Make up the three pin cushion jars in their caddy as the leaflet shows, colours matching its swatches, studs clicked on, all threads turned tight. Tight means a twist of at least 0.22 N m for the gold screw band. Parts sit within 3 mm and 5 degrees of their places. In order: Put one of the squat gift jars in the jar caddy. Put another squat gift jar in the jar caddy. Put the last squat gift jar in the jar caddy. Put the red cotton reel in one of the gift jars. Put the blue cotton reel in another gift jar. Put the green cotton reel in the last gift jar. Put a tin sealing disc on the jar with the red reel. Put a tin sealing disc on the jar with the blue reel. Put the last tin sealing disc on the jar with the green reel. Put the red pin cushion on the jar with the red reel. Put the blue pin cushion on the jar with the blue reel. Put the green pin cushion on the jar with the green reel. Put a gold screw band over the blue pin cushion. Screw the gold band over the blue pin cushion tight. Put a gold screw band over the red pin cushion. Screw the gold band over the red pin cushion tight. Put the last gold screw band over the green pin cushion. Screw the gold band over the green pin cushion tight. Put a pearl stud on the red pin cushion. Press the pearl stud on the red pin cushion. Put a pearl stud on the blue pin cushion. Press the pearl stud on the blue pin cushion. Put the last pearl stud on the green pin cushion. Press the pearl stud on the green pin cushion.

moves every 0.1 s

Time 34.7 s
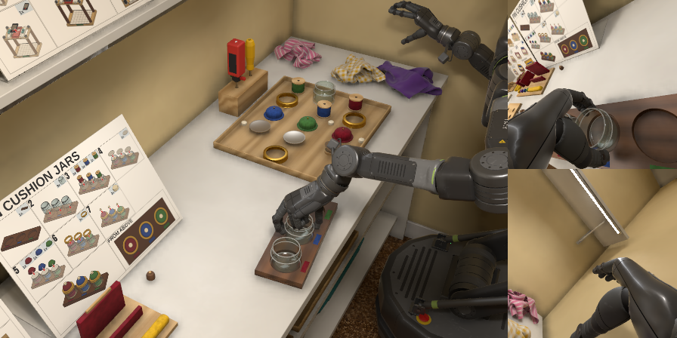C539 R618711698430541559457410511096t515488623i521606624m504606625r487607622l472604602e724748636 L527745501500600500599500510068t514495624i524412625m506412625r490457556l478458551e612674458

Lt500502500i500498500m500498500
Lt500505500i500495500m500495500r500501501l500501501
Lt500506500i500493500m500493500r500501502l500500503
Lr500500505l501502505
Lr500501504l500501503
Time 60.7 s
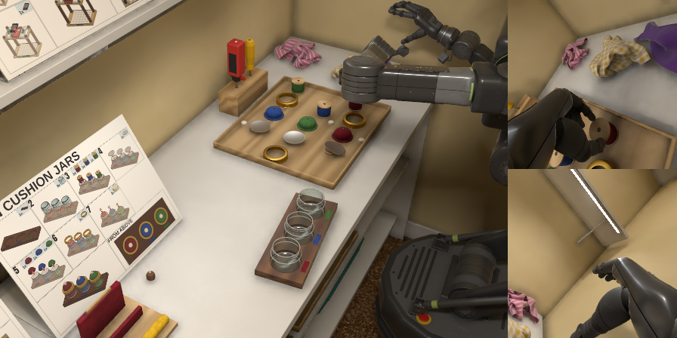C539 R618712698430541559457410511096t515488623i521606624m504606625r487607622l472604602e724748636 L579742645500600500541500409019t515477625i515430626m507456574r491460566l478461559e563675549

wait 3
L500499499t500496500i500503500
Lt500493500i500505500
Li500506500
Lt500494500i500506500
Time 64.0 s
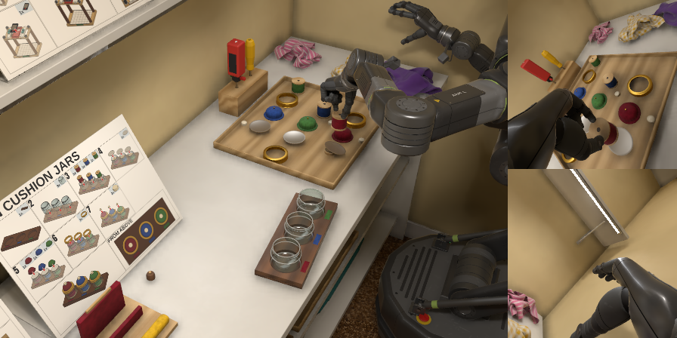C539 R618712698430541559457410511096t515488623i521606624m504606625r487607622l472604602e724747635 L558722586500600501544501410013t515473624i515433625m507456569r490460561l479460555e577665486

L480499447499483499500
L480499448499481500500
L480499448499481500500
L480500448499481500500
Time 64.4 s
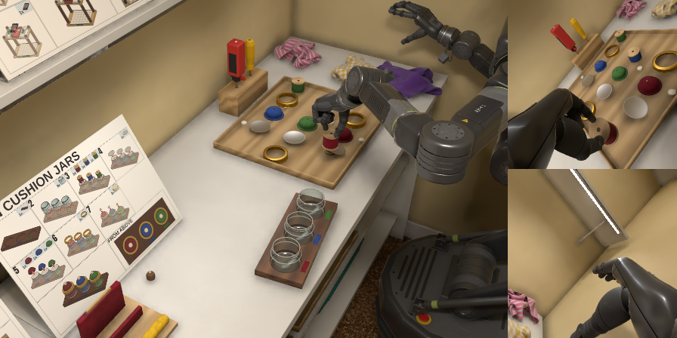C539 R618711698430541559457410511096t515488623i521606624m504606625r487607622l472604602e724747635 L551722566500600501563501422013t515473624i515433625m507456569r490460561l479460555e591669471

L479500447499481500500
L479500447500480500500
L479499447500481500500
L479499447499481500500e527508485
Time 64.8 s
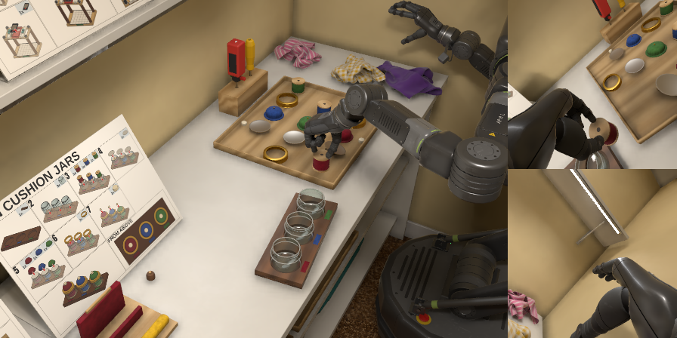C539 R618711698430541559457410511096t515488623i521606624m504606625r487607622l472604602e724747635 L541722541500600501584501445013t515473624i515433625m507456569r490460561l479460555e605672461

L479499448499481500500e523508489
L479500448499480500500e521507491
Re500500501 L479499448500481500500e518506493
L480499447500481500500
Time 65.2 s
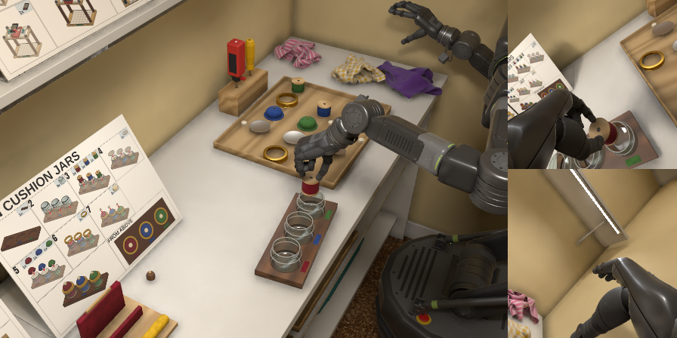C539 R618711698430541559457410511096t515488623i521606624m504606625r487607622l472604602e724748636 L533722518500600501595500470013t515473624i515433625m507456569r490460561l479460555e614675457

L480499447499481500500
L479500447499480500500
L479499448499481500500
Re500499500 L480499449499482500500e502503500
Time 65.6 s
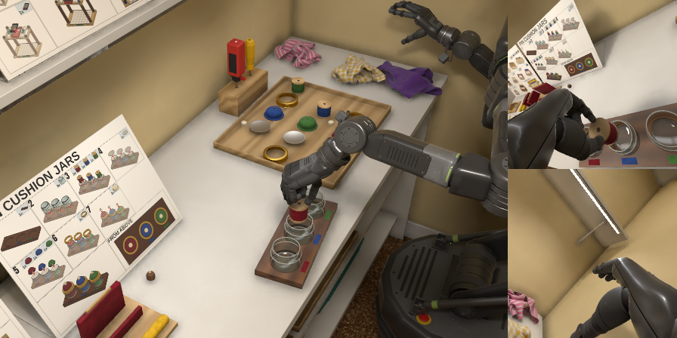C539 R618711698430541559457410511096t515488623i521606624m504606625r487607622l472604602e724748636 L525722495500600500600500498013t515473624i515433625m507456569r490460561l479460555e617675456

L483500458499487500500
L486501467500493500500
L490502478
L494502487499499501500
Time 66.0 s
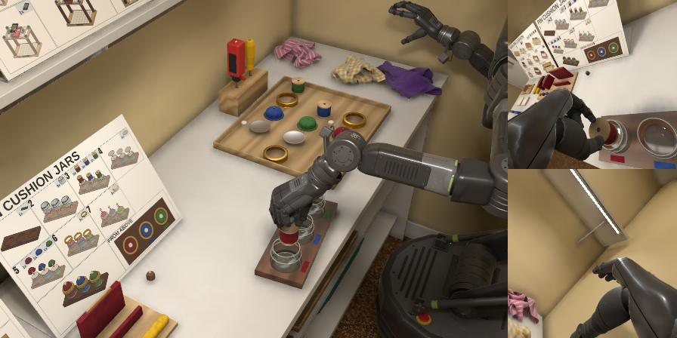C539 R618711698430541559457410511096t515488623i521606624m504606625r487607622l472604602e724748636 L519722480501600501599499510013t515473624i515433625m507456569r490460561l479460555e617676456

L497502495
hold
hold
hold
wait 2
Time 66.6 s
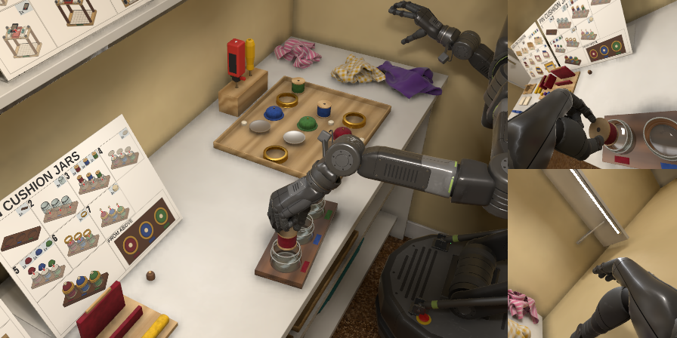C539 R618711698430541559457410511096t515488623i521606624m504606625r487607622l472604602e724748636 L518723478500600500599500511013t515473624i515433625m507456569r490460561l479460555e617676456

L500499503
L500499504
hold
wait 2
L499500502499500500500
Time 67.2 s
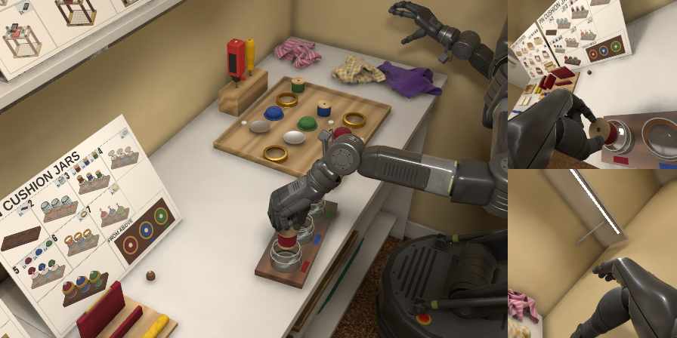C539 R618711698430541559457410511096t515488623i521606624m504606625r487607622l472604602e724748636 L518723479500600500599500511013t515473624i515433625m507456569r490460561l479460555e617675456

L499502503497501501500
L500504504494501502500
L501505505492500502500
L501505505493500502500
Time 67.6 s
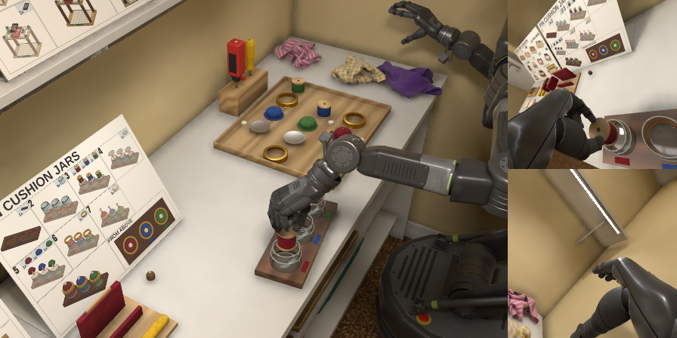C539 R618711698430541559457410511096t515488623i521606624m504606625r487607622l472604602e724748636 L518725480498600493599503510013t514473624i515433625m507456569r490460561l479460555e617675456

L500505504495500502500
L500513502
L500523501
L500525501
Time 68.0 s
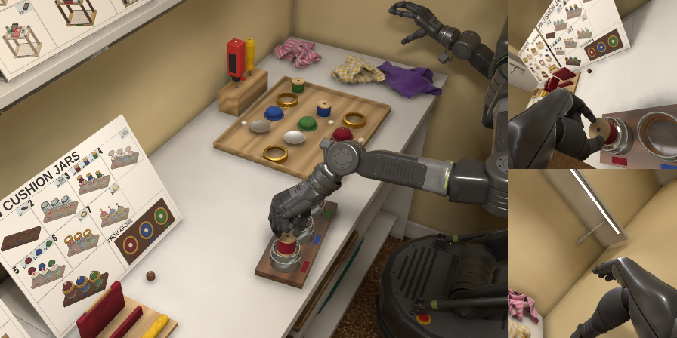C539 R618711698430541559457410511096t515488623i521606624m504606625r487607622l472604602e724748636 L519731480496599488599505510013t515473624i515433625m507456569r490460561l479460555e616675457

L499520501
L499515501
L500511501
L500507502
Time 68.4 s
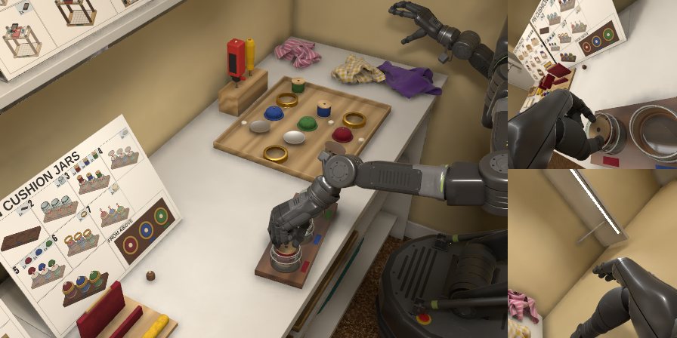C539 R618711698430541559457410511096t515488623i521606624m504606625r487607622l472604602e724748636 L518738480496599488599505510013t515473624i515433625m507456569r490460561l479460555e615675457

L500504502t501495499r500499499
Lt501497499i501504499m499500501r500499501l500500501
Lt501500500i500501500m499501503r500500502l500500502
Lt501502500i500499500m500501504l500500503
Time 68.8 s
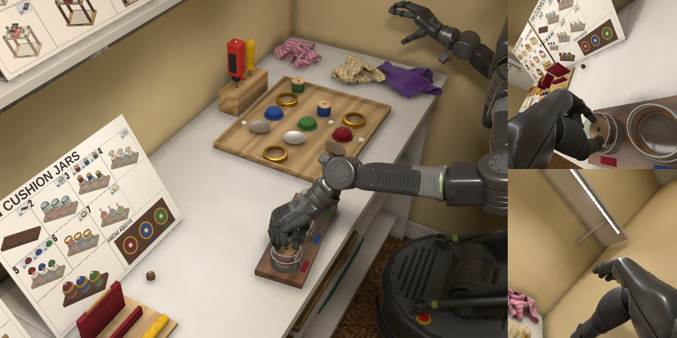C539 R618711698430541559457410511096t515488623i521606624m504606625r487607622l472604602e724748636 L518739480496599488599505510013t515473624i515433626m506456570r490459562l478460556e615674457

L500498501r500500502
Lm500500502r500500502
Lt500503501m500499502r500500502l500500501
Lr500500502
hold
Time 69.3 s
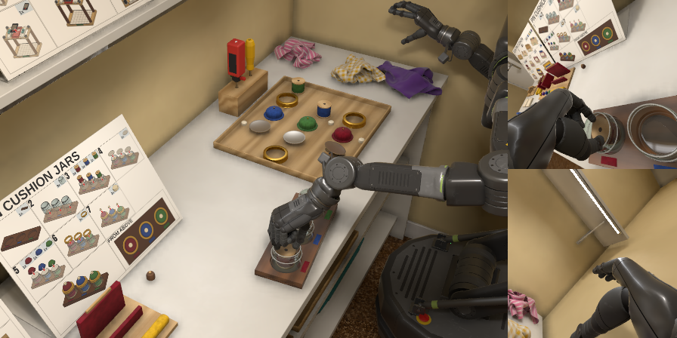C539 R618711698430541559457410511096t515488623i521606624m504606625r487607622l472604602e724748636 L518739480496599488599505510014t515473624i515432625m507457574r490459565l478460559e615674457

Lt500498500i500503500l501501501
Lt500495500i500505500
Lt500495500i500505500
Lt500495500i500505500
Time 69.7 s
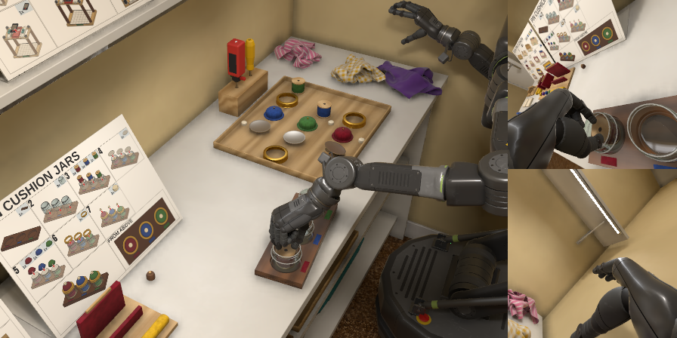C539 R618711698430541559457410511096t515488623i521606624m504606625r487607622l472604602e724748636 L519739480496599488599505510008t515469625i515436626m507456574r490459566l479461560e615674457

Lt500495500i500505500
Lt500495500i501505500
L499499501t500495500i501506500
Lt500495500i501506500
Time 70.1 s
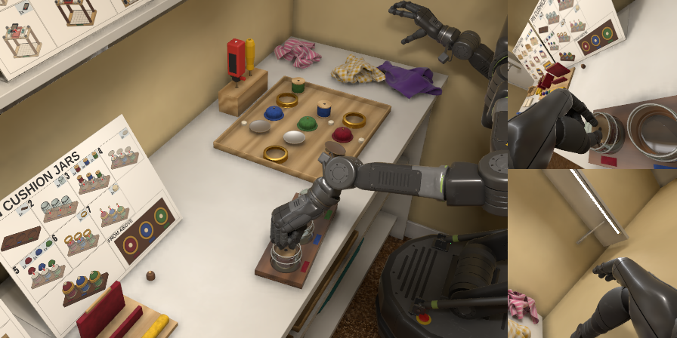C539 R618711698430541559457410511096t515488623i521606624m504606625r487607622l472604602e724748636 L519739480496599488599505510000t515464625i516442626m507456574r490459566l479461560e615674457

Lt500495500i501506500
Lt500495500i501505500
Lt500495498i500506498m500500499r500500499l500500499
Lt500494498i500506498m500500497r500500497l500500498
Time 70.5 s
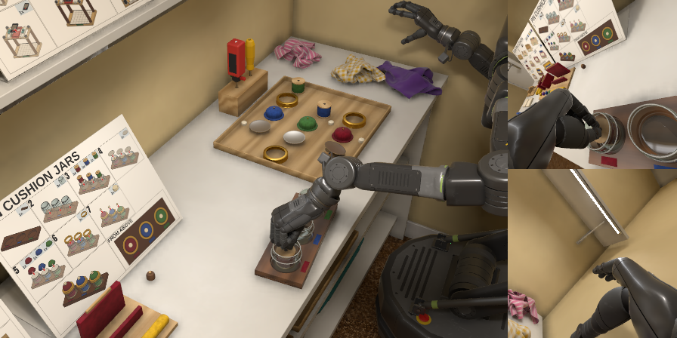C539 R618711698430541559457410511096t515488623i521606624m504606625r487607622l472604602e724748636 L518739480496599488599505510000t515459625i517447626m507456574r490459566l479461559e615674457

Ll500500497
Lm500500497r500500497
Li501506498m500500497r500499498l500499498
L499500501501500499500r500499498
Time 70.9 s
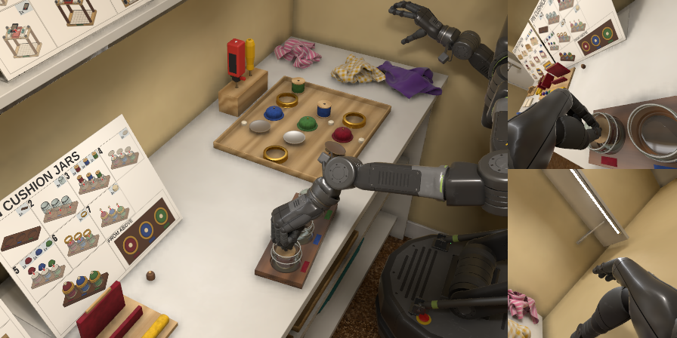C539 R618711698430541559457410511096t515488623i521606624m504606625r487607622l472604602e724748636 L518739480496599488599505510000t515459624i516448626m507456570r490459562l478460556e615674457

L497500499506500497500t500495498i501505498
L495500498511500496500m500500499l501500499
L495502498509500497500t501496498
L498505500
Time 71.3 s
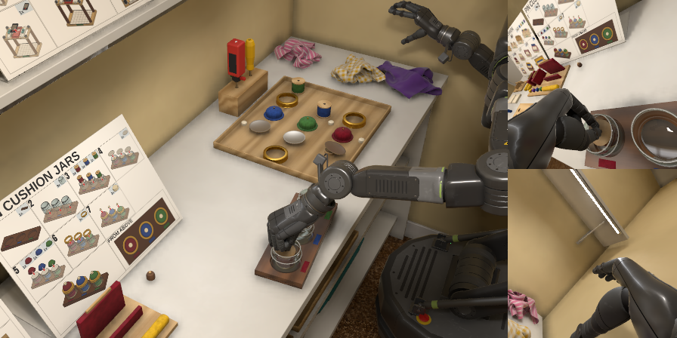C539 R618711698430541559457410511096t515488623i521606624m504606625r487607622l472604602e724748636 L517740480500600500599500510000t515459624i517448625m507456568r490459561l479460555e614674457

L500505500i501504499
L502503500i501504499
L502503499
Lt500495499
L502503498t500494499i500505498
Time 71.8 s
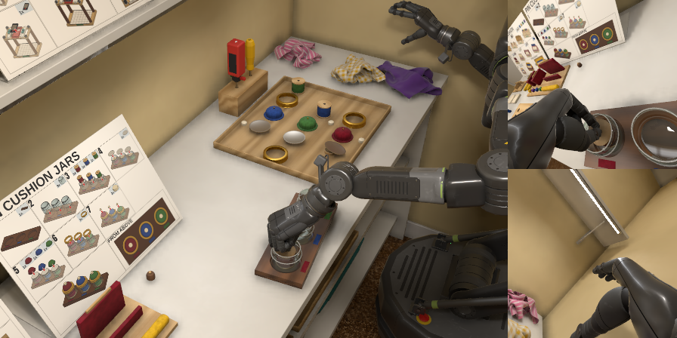C539 R618711698430541559457410511096t515488623i521606624m504606625r487607622l472604602e724748636 L517740480499600500600501510000t515459624i517448626m507456568r490459561l479460555e614674457

hold
L502503498
L502503498
L502503497
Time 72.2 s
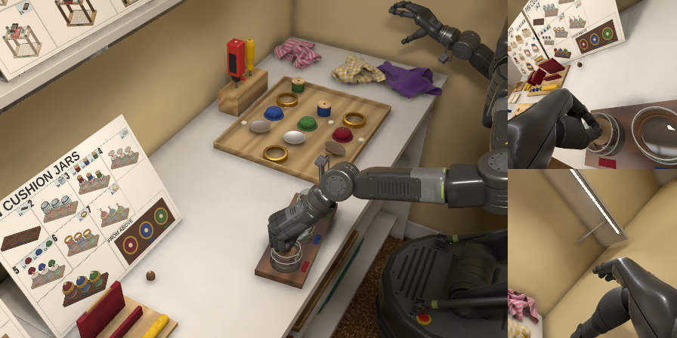C539 R618711698430541559457410511096t515488623i521606624m504606625r487607622l472604602e724748636 L517740479499600500600500510000t515458624i516448626m507456568r490459561l479460555e614674457

hold
L503503498
L503503498
hold
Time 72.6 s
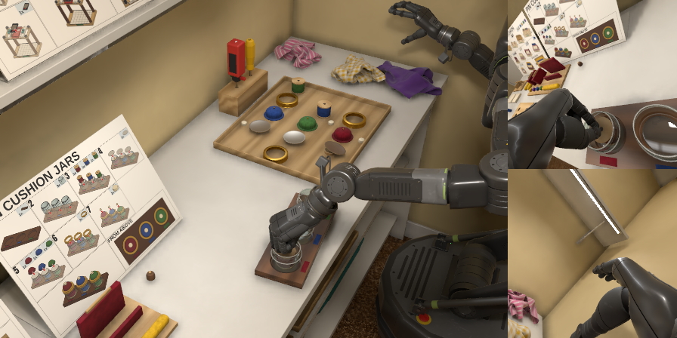C539 R618711698430541559457410511096t515488623i521606624m504606625r487607622l472604602e724748636 L518740478499600500600501510000t515458624i516447626m507456568r490459561l479460555e615674457

L502503498
Re500499500 L502499498e503504499
L502495499
L500494501
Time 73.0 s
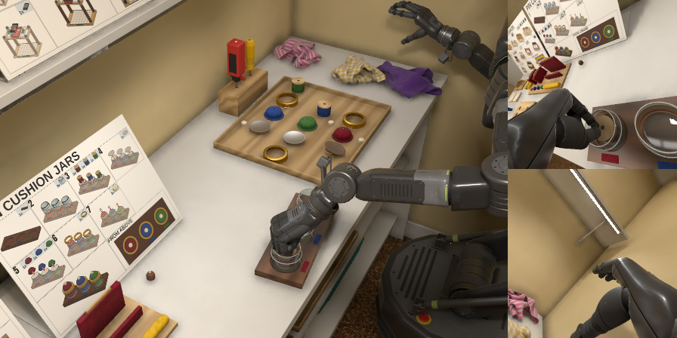C539 R618711698430541559457410511096t515488623i521606624m504606625r487607622l472604602e724748636 L519739478500600500599500510000t515458624i516447626m507456568r490459561l479460555e616675457

L500496501
hold
hold
L500494501
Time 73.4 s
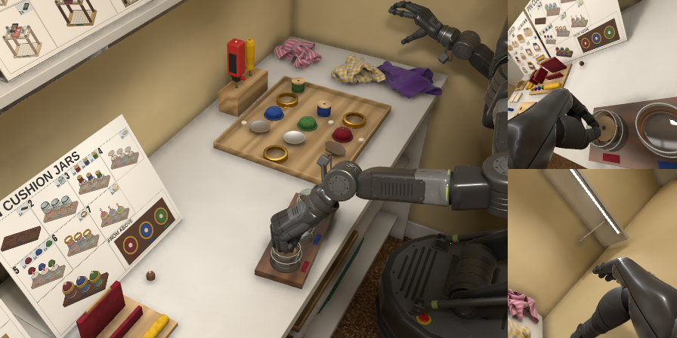C539 R618711698430541559457410511096t515488623i521606624m504606625r487607622l472604602e724748636 L519739478500600500599500510000t515458624i516447626m507456568r490459561l479460555e616675456

L500488502
L501483509
L503484518t501496499
L507488534t500501499i501500500m500500501r500500501l500500501
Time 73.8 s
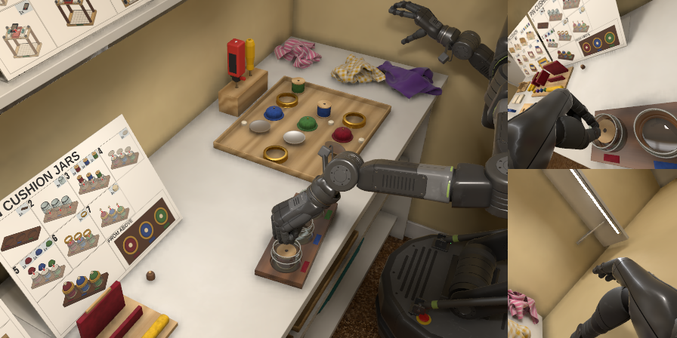C539 R618711698430541559457410511096t515488623i521606624m504606625r487607622l472604602e724748636 L519733481500600500599500510000t515459624i516447626m507456568r490459561l479460555e617675456

L510493549t500511500i499490501m500500504r500501503l500500502
L512496557t500517500i498482500m500500506r500501505
L512498557t500516500r500501503l500500502
L513499558t500509500r500500502l500500502
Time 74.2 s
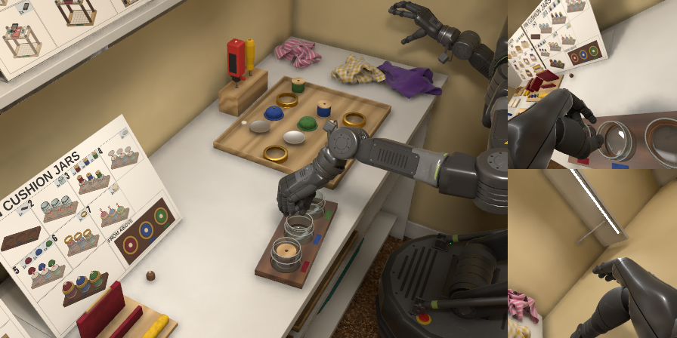C539 R618711698430541559457410511096t515488623i521606624m504606625r487607622l472604602e724748636 L523731499500600500599500510011t515471624i515435626m507456573r490460565l479460557e612674458

L513500556
L512499556
L513499558l500501501
L513499557e465492522
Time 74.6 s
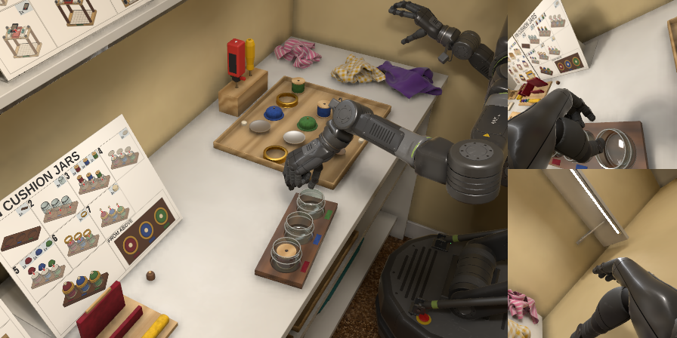C539 R618711698430541559457410511096t515488623i521606624m504606625r487607622l472604602e724748636 L529731525500600500599500510019t515477624i515429626m507456574r490460566l478460559e600673464

L513500557e462490528
L512499557l501500500e462489531
L512500556
L512499557
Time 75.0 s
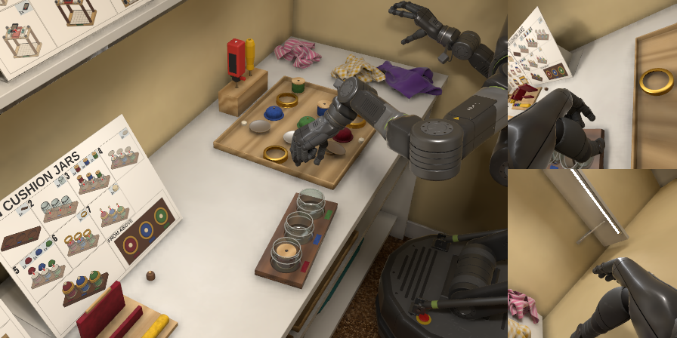C539 R618712698430541559457410511096t515488623i521606624m504606625r487607622l472604602e724748636 L535731548500600500599500510019t515477624i515429626m507456574r490460566l479461559e584669477

L513499558
L513499557
L513499557
L513500557
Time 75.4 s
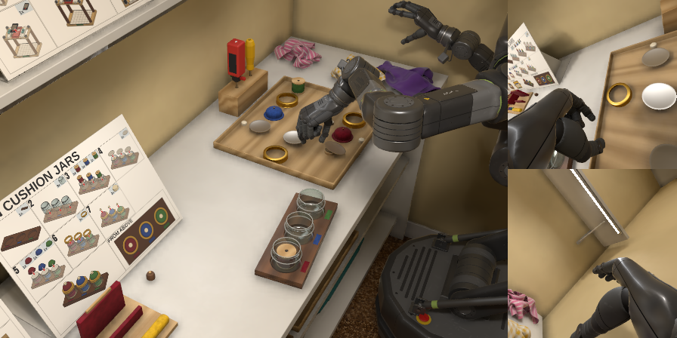C539 R618711698430541559457410511096t515488623i521606624m504606625r487607622l472604602e724748636 L539731569500600499599500510019t515477624i515429626m507456574r490460566l479461559e570667497

L513500556e479496555
L513499556
L513498556
L513499556
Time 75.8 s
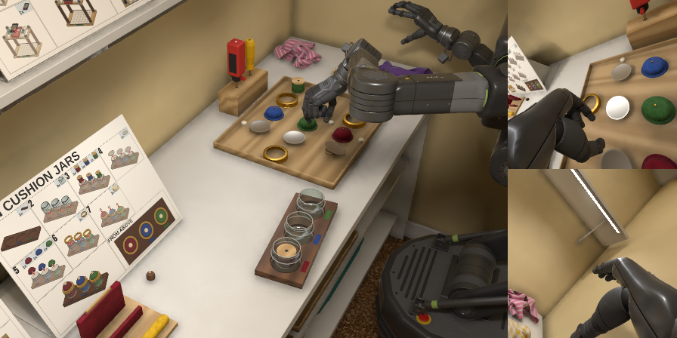C539 R618712698430541559457410511096t515488623i521606624m504606625r487607622l472604602e724748636 L545731596500600499599500510019t515477624i515429626m507456574r490460566l479461559e563666521

L513500556
L513500556
L513499554
L512499550
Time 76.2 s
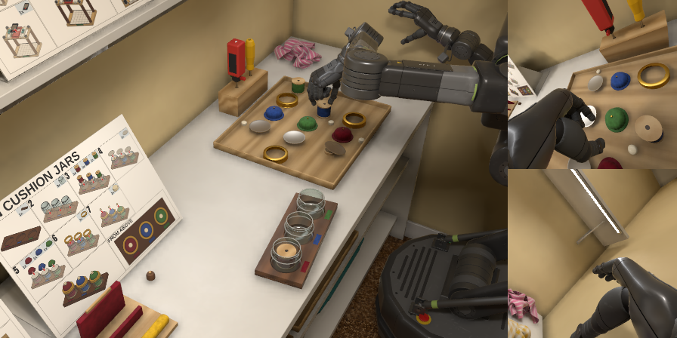C539 R618712698430541559457410511096t515488623i521606624m504606625r487607622l472604602e724748636 L550731616500600499599500510019t515477624i515429626m507456574r490460566l479461559e563668545

L511499545
L508499534
L505499522
L502499509
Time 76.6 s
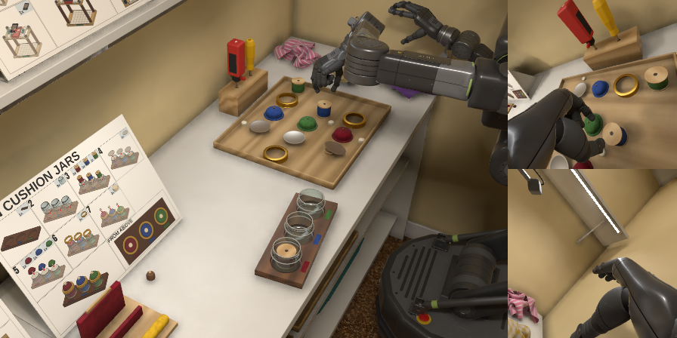C539 R618712698430541559457410511096t515488623i521606624m504606625r487607622l472604602e724748636 L554731634500600499599500510019t515477624i515429626m507456574r490460566l479461559e566669560

hold
hold
hold
hold
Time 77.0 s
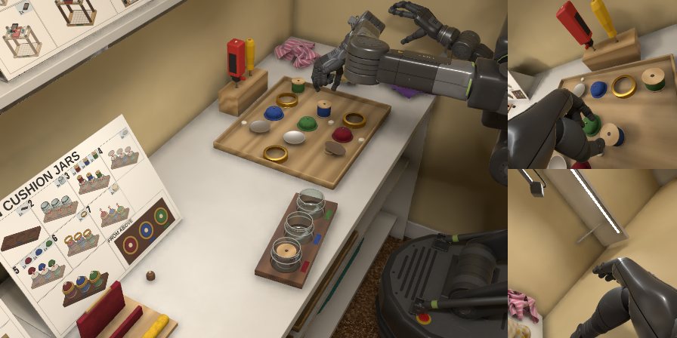C539 R618712698430541559457410511096t515488623i521606624m504606625r487607622l472604602e724748636 L554731635500600499599500510019t515477624i515429626m507456574r490460566l479461559e566669561

hold
L500499498
L500499497
hold
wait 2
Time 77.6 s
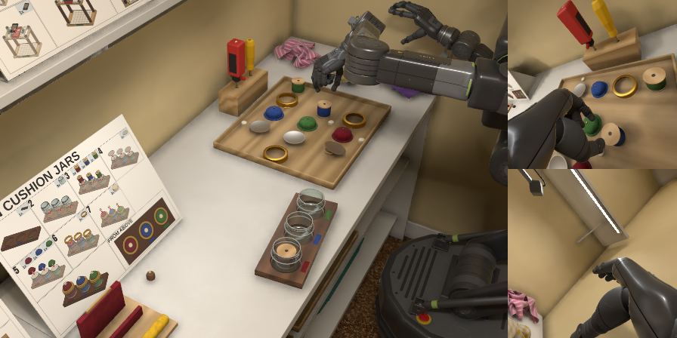C539 R618712698430541559457410511096t515488623i521606624m504606625r487607622l472604602e724748636 L554731634500600500599500510019t515477624i515429626m507456574r490460566l479461559e566669560

L500511499
L500522499501500500500
L500526499
L499521499
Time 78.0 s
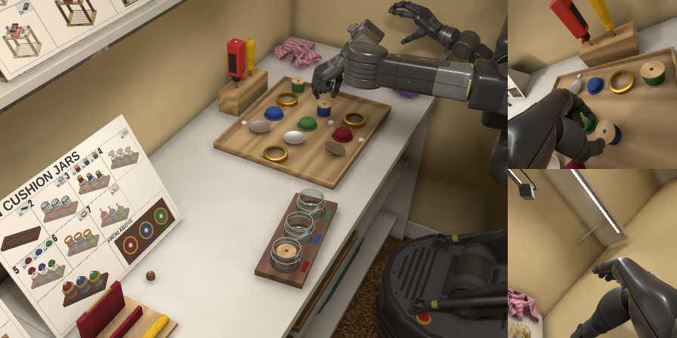C539 R618712698430541559457410511096t515488623i521606624m504606625r487607622l472604602e724748636 L554737634500600500599500510019t515477624i515429626m507456574r490460566l479461559e566673560

L500515499
L500510499
hold
L500501499
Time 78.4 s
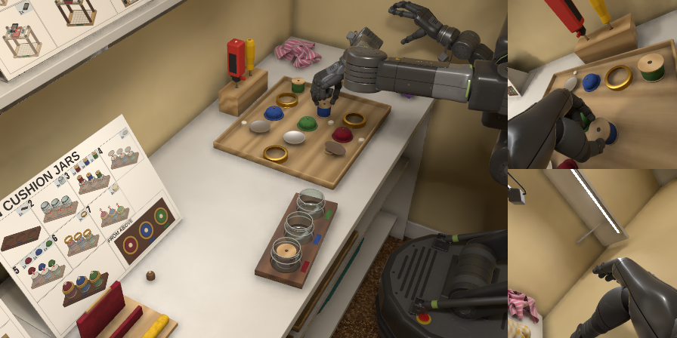C539 R618712698430541559457410511096t515488623i521606624m504606625r487607622l472604602e724748636 L554743634500600500599500510019t515477624i515429626m507456574r490460566l479461559e566675561

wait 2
L500499499t500499500
Lt500497500i500504500
Lt500495500i500506500
L500499499t500495500i500507500
Lt501495500i501507500
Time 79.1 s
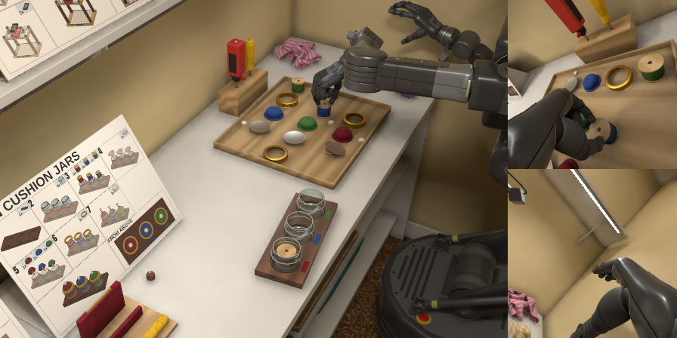C539 R618712698430541559457410511096t515488623i521606624m504606625r487607622l472604602e724748636 L554742634500600500599500510014t515473624i515433626m507456574r490460566l479461559e566675561

Lt501500500i500503500
Lt500496499i501507498m500500499r500500499l500500499
Lm500500497r500500497l500500498
L500500500t500495499l500500497
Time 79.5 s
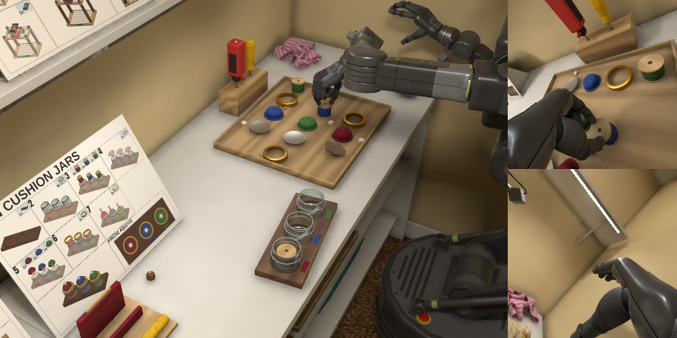C539 R618712698430541559457410511096t515488623i521606624m504606625r487607622l472604602e724748636 L554742634500600500599500510014t515474625i515435626m507456573r490460565l479461558e566675561

Lm500500497r500500497
Lm500500497l500499498
Lr500499498
hold
L500498499
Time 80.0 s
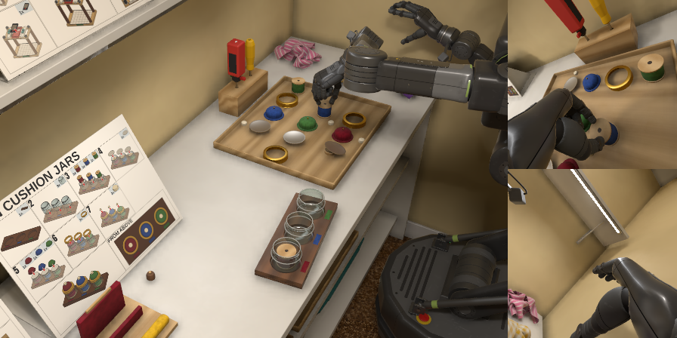C539 R618712698430541559457410511096t515488623i521606624m504606625r487607622l472604602e724748636 L554742634500600500599500510014t515474625i515435626m507456569r490459561l479460555e566675561

L500496499
L499490499
L499482499
L499469498
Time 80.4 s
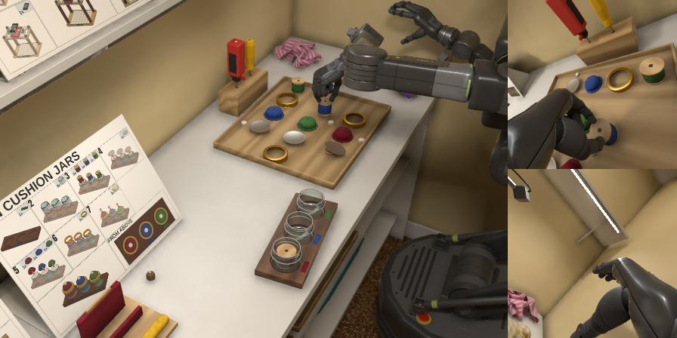C539 R618712698430541559457410511096t515488623i521606624m504606625r487607622l472604602e724748636 L554739634500600500599500510014t515474625i515435626m507456569r490459561l479460555e566673560

L499459494
L496460480
L492467465
L490481452
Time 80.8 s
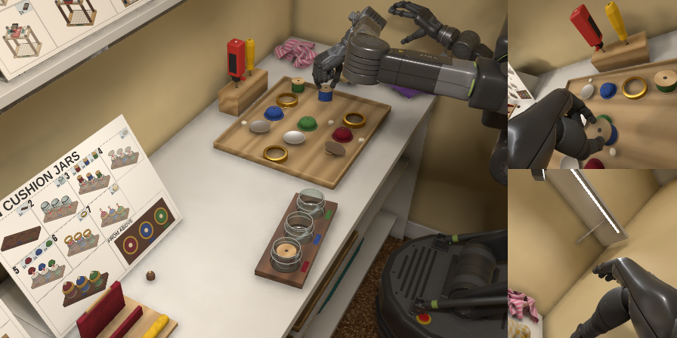C539 R618712698430541559457410511096t515488623i521606624m504606625r487607622l472604602e724748636 L553724627500600500599500510014t515474625i515435626m507456569r490459561l479460555e564664552

L488492446
L488499444
L488500445
L488500444
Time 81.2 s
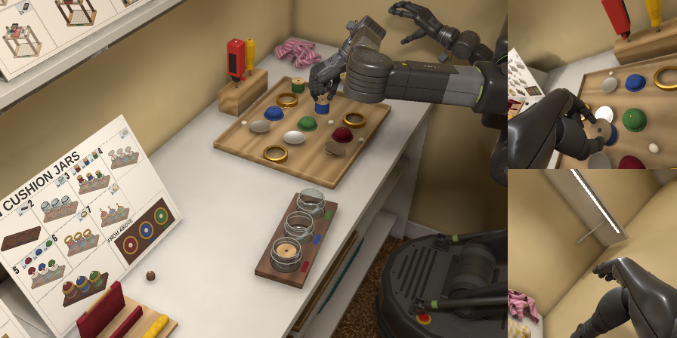C539 R618712698430541559457410511096t515488623i521606624m504606625r487607622l472604602e724748636 L548722607500600501599500510014t515474625i515435626m507456569r490459561l479460555e562662529

L488500444
L488499444
L489499445
L489500446
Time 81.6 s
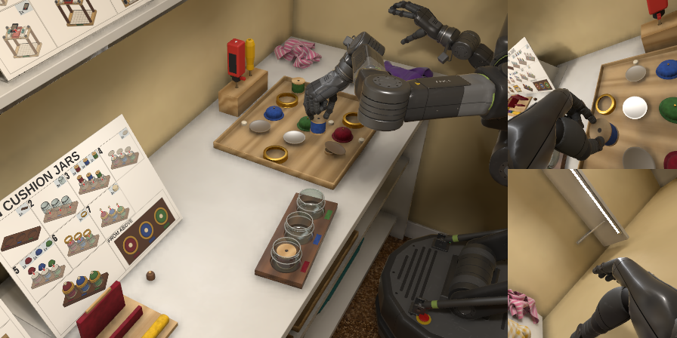C539 R618712698430541559457410511096t515488623i521606624m504606625r487607622l472604602e724748636 L544722584500600501599500510014t515474625i515435626m507456569r490459561l479460555e568664504

L488500446
L488500446
L488499446
L488499445
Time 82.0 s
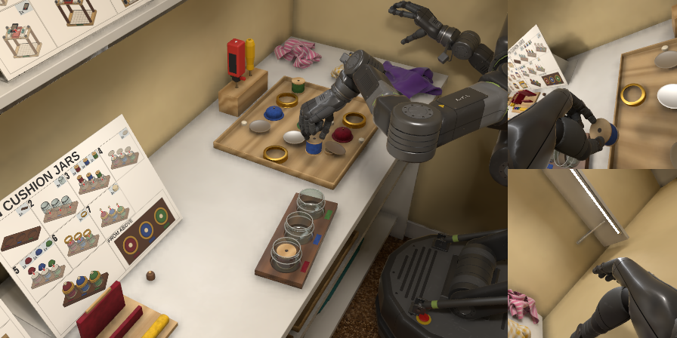C539 R618712698430541559457410511096t515488623i521606624m504606625r487607622l472604602e724748636 L538722558500600501599500510014t515474625i515435626m507456569r490459561l479460555e580667483

L489499445
L489500446
L488500447
L488500447
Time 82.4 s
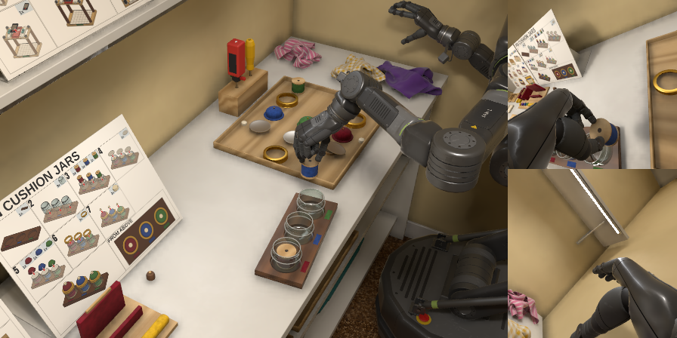C539 R618711698430541559457410511096t515488623i521606624m504606625r487607622l472604602e724748636 L534722537500600501600500510014t515474625i515435626m507456569r490459561l479460555e596671467

L488499446
L488499446
L488500448
L490500456e523506490
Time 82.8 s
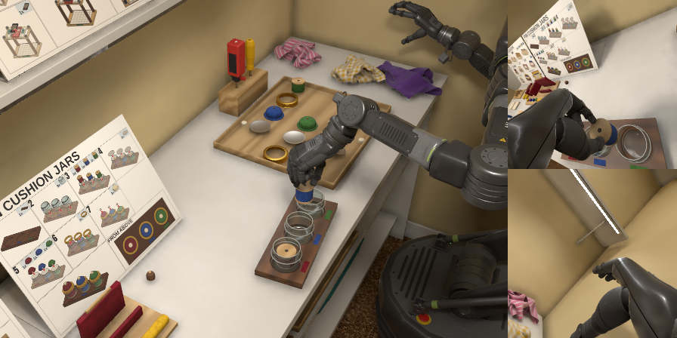C539 R618711698430541559457410511096t515488623i521606624m504606625r487607622l472604602e724748636 L530722514500600501599500510014t515474625i515435626m507456569r490459561l479460555e610673459

Re499501501 L492501465e517507493
L494502478
L496503487
L498503495
